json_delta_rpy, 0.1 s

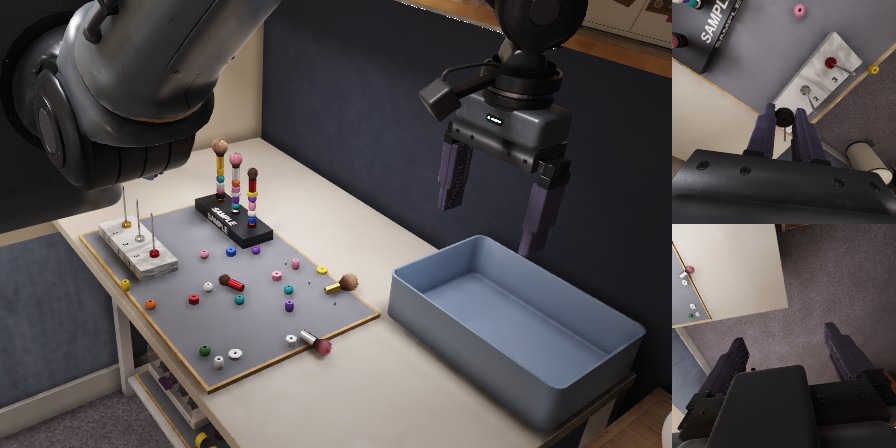R 345 -409 485, 0 0 -100, 0 -100 0, 94. L 366 440 183, 0 0 -100, -88 -47 0, 23. Base. Camera -151 -746 792, 57 66 -49, 78 -62 7

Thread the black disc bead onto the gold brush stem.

{"left": {"position": {"x": -11.5, "y": 13.8, "z": -1.5}, "rotation": {"roll": 0.0, "pitch": 0.0, "yaw": 0.6}, "grip": 0.21}}
